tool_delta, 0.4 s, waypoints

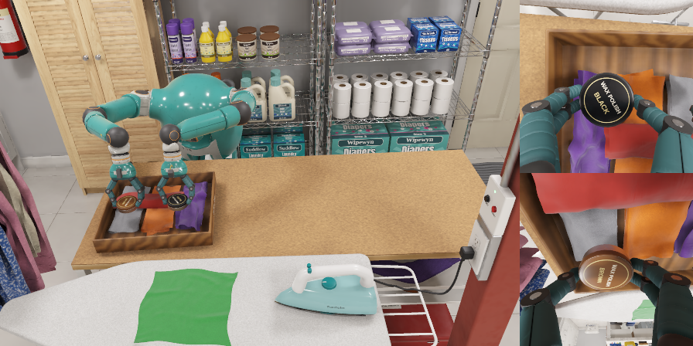R -525 994 1250, 0 94 -34, 100 0 0, 66, tips 0 -44 146, 12 40 147, -12 40 147. L -345 994 1250, 1 94 -35, -100 0 -1, 67, tips 0 43 145, 12 -40 147, -12 -41 146. Base. Camera 1102, -3 58 81, 100 5 0

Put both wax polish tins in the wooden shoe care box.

R500500500500500500486t500511499i500495500m500485498 L500500500500500500485t500490499i500515498m500503500 B550500499
